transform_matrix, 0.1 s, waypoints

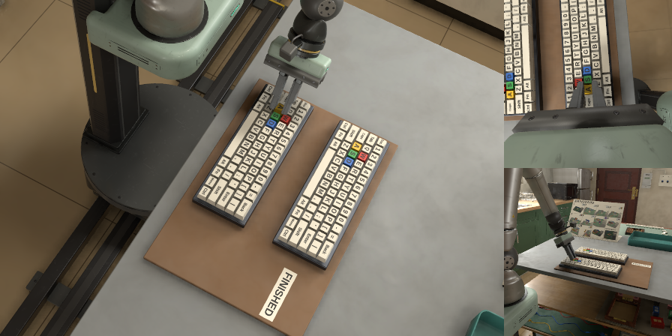R 365 -137 904, 0 -49 -87, -100 0 0, 15. Camera 594 -966 2166, -15 47 -87, 88 46 10
matrix: 0.002 -1.000 0.002 0.365 -0.871 -0.003 -0.491 -0.137 0.491 0.000 -0.871 0.904; gripper: 0.015

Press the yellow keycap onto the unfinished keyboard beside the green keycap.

matrix: -0.005 -1.000 -0.003 0.365 -0.875 0.005 -0.484 -0.137 0.484 0.000 -0.875 0.905; gripper: 0.020
